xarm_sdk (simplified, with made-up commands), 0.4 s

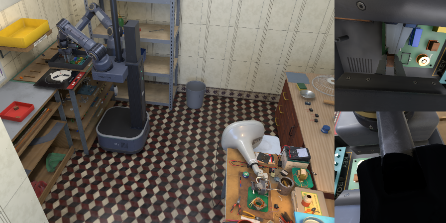R 506 -117 62, -1 73 -69, 100 1 0, 0. L 509 -76 45, 0 0 -100, -100 0 0, 17. Base. Camera -837 2081 1316, 14 -77 -62, -98 -19 1
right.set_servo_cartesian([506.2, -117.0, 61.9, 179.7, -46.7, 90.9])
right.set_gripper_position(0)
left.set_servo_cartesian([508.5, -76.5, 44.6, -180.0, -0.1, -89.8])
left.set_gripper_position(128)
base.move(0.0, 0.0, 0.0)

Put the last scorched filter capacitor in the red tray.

right.set_servo_cartesian([506.4, -119.0, 47.3, 180.0, -45.1, 90.4])
right.set_gripper_position(2)
left.set_servo_cartesian([508.1, -76.3, 59.0, -180.3, -0.1, -89.8])
left.set_gripper_position(0)
base.move(-0.1, 0.0, 0.0)
